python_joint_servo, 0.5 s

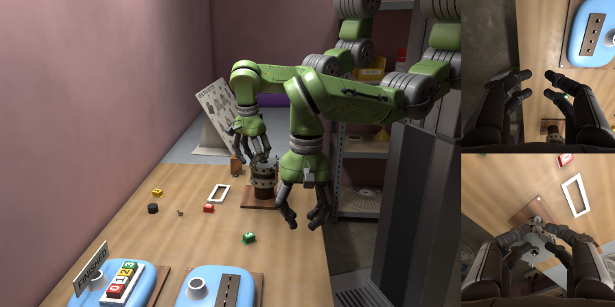R joints -23 -2 68 34 129 133 -149, 492 -31 150, -9 -6 -99, 53 -85 1, 22, tips 18 -19 146, 18 19 146, -18 19 146, -18 -19 146. L joints 20 -9 72 42 131 133 -90, 501 349 176, 0 0 -100, 93 -36 0, 20, tips 18 18 147, 18 -18 147, -18 -18 147, -18 18 147. Torso joints 806. Base. Camera 768 906 563, -20 -91 -37, -97 23 -4
right.servo_j([-0.398, -0.043, 1.185, 0.595, 2.258, 2.328, -2.594])
right.gripper.move(0.022)
right.move_thumb(0.018, -0.019, 0.146)
right.move_index(0.018, 0.019, 0.146)
right.move_middle(-0.018, 0.019, 0.146)
right.move_ring(-0.018, -0.019, 0.146)
left.servo_j([0.347, -0.155, 1.258, 0.738, 2.286, 2.324, -1.572])
left.gripper.move(0.020)
left.move_thumb(0.018, 0.018, 0.147)
left.move_index(0.018, -0.018, 0.147)
left.move_middle(-0.018, -0.018, 0.147)
left.move_ring(-0.018, 0.018, 0.147)
torso.move(0.806)
base.move(0.000, 0.000, 0.000)

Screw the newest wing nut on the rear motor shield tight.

right.servo_j([-0.410, -0.068, 1.238, 0.550, 2.256, 2.282, -2.879])
right.gripper.move(0.008)
right.move_thumb(0.018, -0.011, 0.146)
right.move_index(0.018, 0.012, 0.146)
right.move_middle(-0.018, 0.010, 0.146)
right.move_ring(-0.018, -0.012, 0.146)
left.servo_j([0.347, -0.155, 1.258, 0.738, 2.286, 2.323, -1.571])
